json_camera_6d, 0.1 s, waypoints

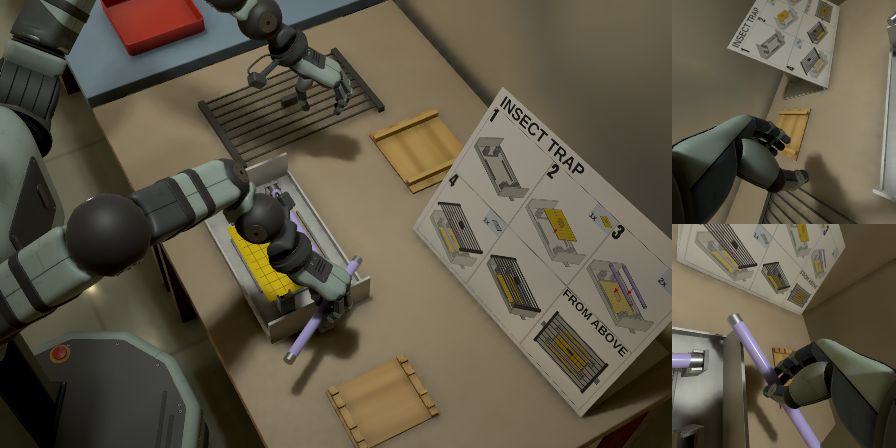R -10 120 1280, 0 63 77, 94 26 -21, 11, tips 13 24 105, 18 49 106, 3 47 105, -11 43 102. L -24 -200 1441, -1 58 81, -100 -6 4, 41, tips 12 -13 105, 18 -66 105, 3 -66 105, -11 -66 102. Base. Camera 1204, 0 -58 -81
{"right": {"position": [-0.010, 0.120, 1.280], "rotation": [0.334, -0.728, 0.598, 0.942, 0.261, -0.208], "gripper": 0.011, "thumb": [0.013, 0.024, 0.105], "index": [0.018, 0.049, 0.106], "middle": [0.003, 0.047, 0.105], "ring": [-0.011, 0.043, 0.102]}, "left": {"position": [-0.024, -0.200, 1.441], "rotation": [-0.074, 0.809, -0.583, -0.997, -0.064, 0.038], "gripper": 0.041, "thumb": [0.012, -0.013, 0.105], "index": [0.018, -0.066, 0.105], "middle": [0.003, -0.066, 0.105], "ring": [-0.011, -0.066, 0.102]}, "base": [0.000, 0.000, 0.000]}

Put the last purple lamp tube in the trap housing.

{"right": {"position": [-0.021, 0.109, 1.286], "rotation": [0.247, -0.751, 0.613, 0.969, 0.194, -0.153], "gripper": 0.000, "thumb": [0.012, 0.034, 0.103], "index": [0.017, 0.042, 0.104], "middle": [0.003, 0.046, 0.104], "ring": [-0.011, 0.040, 0.101]}, "left": {"position": [-0.024, -0.201, 1.441], "rotation": [-0.074, 0.809, -0.583, -0.997, -0.064, 0.038], "gripper": 0.041, "thumb": [0.013, -0.012, 0.105], "index": [0.018, -0.066, 0.105], "middle": [0.003, -0.066, 0.105], "ring": [-0.011, -0.066, 0.102]}, "base": [0.000, 0.000, 0.000]}
